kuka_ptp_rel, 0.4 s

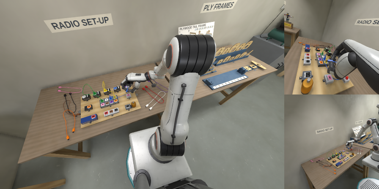R joints 14 19 124 -81 -89 84, 492 144 121, -9 55 -83, 41 78 47, 0, tips 24 55 155, 27 78 156, 9 64 88, -14 62 79, -31 60 72. Torso joints 508. Base. Camera 12 138 715, 57 -14 -81, -25 -97 0

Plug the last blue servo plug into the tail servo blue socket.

PTP_REL {A1 -0.84, A2 -7.22, A3 15.23, A4 22.59, A5 7.88, A6 -20.31}
